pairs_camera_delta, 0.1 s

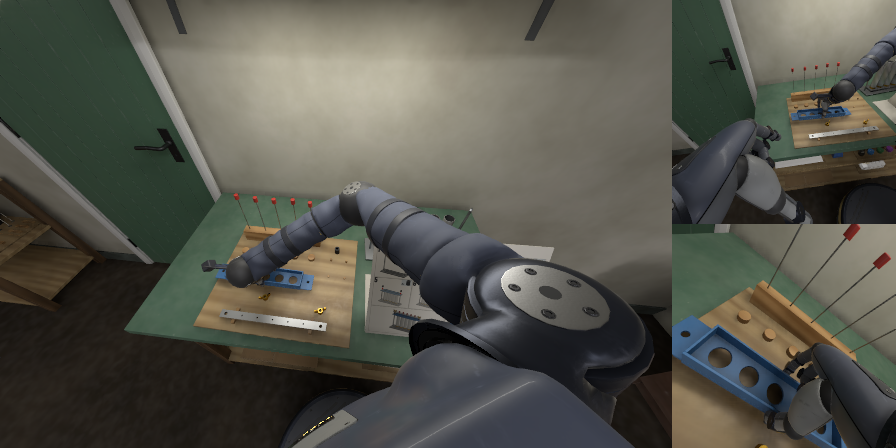R -229 164 732, -5 68 73, 10 -73 68, 32, tips 17 15 125, 17 77 125, 7 45 62, -10 43 56, -22 42 51. L -480 235 271, 49 56 66, 9 73 -68, 72, tips 15 12 123, 16 -105 124, 6 -43 74, -10 -40 66, -22 -39 60. Base. Head -35 47. Camera 691, 0 -68 -73

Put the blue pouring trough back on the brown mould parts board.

R: position x=+0 y=-1 z=-1 grip=-16 thumb thumb_x=+3 thumb_y=+33 thumb_z=-8 index index_x=+2 index_y=-32 index_z=-9 middle middle_x=+0 middle_y=-1 middle_z=+1 ring ring_x=+0 ring_y=-1 ring_z=+0 little little_x=+0 little_y=+0 little_z=+0 | L: position x=+0 y=+0 z=-1 grip=-1 thumb thumb_x=+0 thumb_y=+0 thumb_z=+0 index index_x=+0 index_y=+0 index_z=+0 middle middle_x=+0 middle_y=+0 middle_z=+0 ring ring_x=+0 ring_y=+0 ring_z=+0 little little_x=+0 little_y=+0 little_z=+0 | base forward=+0 left=+0 turn_left=+0.0
